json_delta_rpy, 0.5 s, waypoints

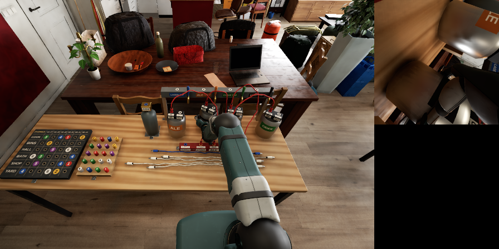R 800 25 91, 77 -54 -33, 53 84 -12, 96, tips 15 -18 120, 21 111 122, 4 110 123. Base. Camera 17 172 949, 65 -1 -76, -1 -100 0

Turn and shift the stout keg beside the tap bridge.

{"arm": {"position": {"x": -4.0, "y": -3.4, "z": 11.0}, "rotation": {"roll": -0.2, "pitch": 0.0, "yaw": -0.1}, "thumb": {"thumb_x": 0.3, "thumb_y": 47.1, "thumb_z": 3.0}, "index": {"index_x": -0.9, "index_y": -37.1, "index_z": 5.8}, "middle": {"middle_x": 0.9, "middle_y": -19.2, "middle_z": 1.9}}}
